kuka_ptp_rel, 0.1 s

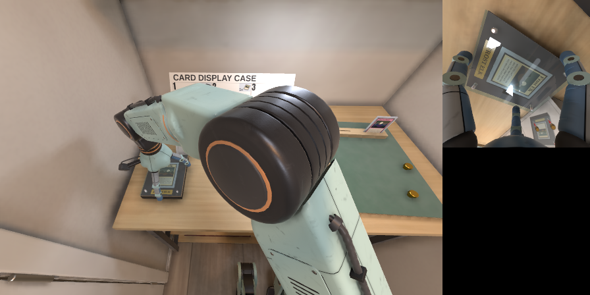R joints -51 32 83 -11 58 52, 344 436 33, 0 -1 -100, 100 7 0, 142, tips 0 -85 145, 74 42 145, -73 42 146. Torso joints 167. Base. Camera 55 216 571, 62 5 -79, 8 -100 0

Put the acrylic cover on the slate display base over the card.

PTP_REL {A1 -0.03, A2 -0.15, A3 -0.09, A4 0.02, A5 0.23, A6 -0.02}
SET_thumb({thumb_x 0.0, thumb_y -3.6, thumb_z -2.1})
SET_index({index_x 3.1, index_y 1.8, index_z -2.3})
SET_middle({middle_x -3.1, middle_y 1.8, middle_z -2.3})
